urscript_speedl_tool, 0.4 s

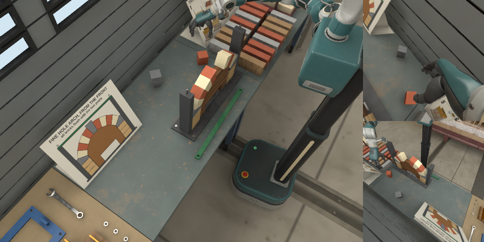R 107 1120 1185, -3 99 -13, -99 -1 14, 71, tips 15 4 124, 24 90 126, 7 90 126, -10 40 66, -22 39 59. Base. Camera 1369, 0 86 51, 100 -1 0

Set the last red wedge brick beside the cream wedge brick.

speedl(in_tool([-0.089, -0.006, 0.179, 0.08, -0.21, -0.56]), a=5)
rq_move(68)
set_thumb([0.000, 0.000, 0.000])
set_index([0.000, 0.000, 0.000])
set_middle([0.000, 0.000, 0.000])
set_ring([0.000, 0.000, 0.000])
set_little([0.000, 0.000, 0.000])
set_base([0.000, 0.000, 0.000])
